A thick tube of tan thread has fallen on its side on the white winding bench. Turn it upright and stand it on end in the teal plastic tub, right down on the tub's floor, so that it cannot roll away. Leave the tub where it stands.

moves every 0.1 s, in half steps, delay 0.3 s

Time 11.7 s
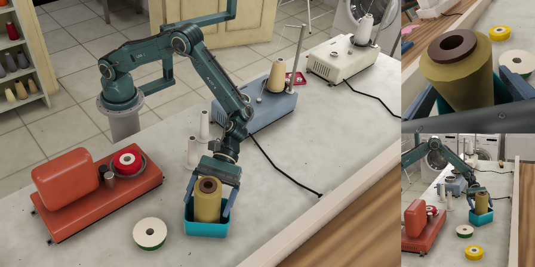C543 R504700391464539415408500539107

R502490508
R509470522
R517444535
R521422547
R522406553
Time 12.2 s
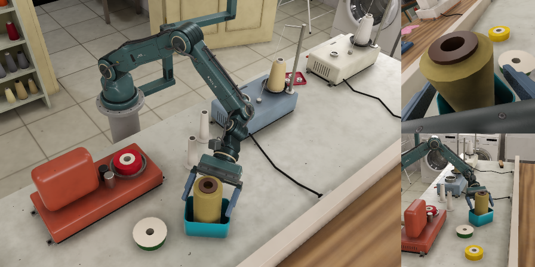C543 R505699391464539416408500540109

R524398551
R519404543
R513422532
R509446522
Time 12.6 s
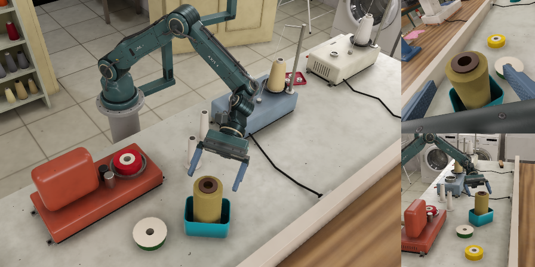C543 R508685400464539416408500540109

R504474510
hold
R500500498
hold
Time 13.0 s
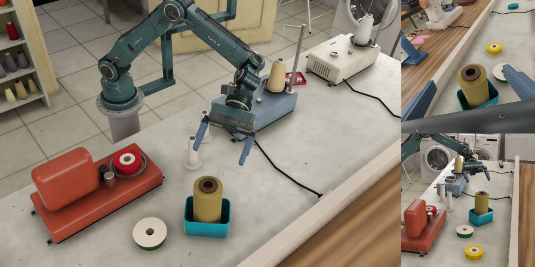C543 R512667408464540416408500540109

hold
hold
hold
hold
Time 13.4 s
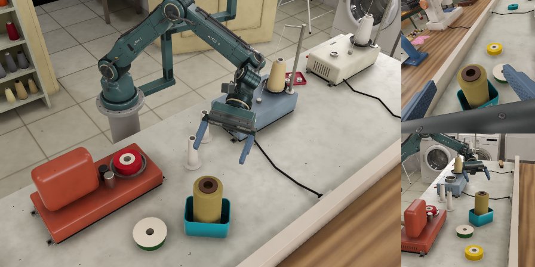C543 R512667408464539416408500540109

hold
hold
hold
hold
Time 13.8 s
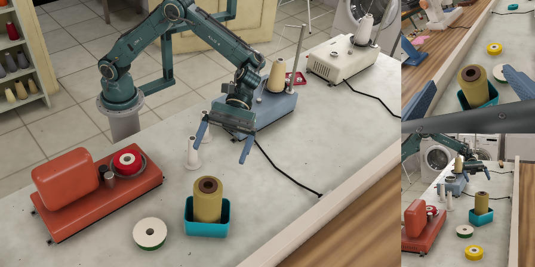C543 R512667408464539416408500540109

hold
hold
hold
hold
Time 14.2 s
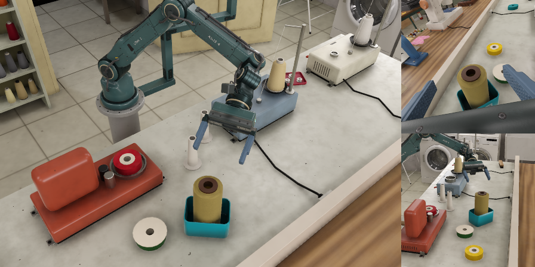C543 R512667408464539416408500540109

done
